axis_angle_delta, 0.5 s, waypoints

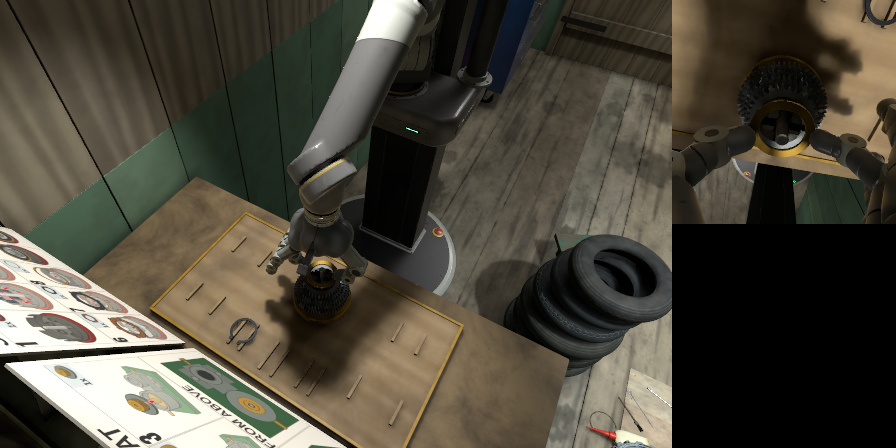R 592 100 118, -1 -2 -100, 18 -98 2, 49, tips 0 -38 163, 30 96 176, 0 34 166, -30 97 176. Camera 1004 364 861, -55 -31 -77, -51 86 2

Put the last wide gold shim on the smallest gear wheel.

position: 0.0 -0.1 -1.6; rotation: 0.15 -0.96 0.25 0.2; gripper: 3.4; thumb: 0.0 1.4 -0.6; index: 0.0 0.0 0.0; middle: 0.0 -1.9 -0.7; ring: 0.0 0.0 0.0
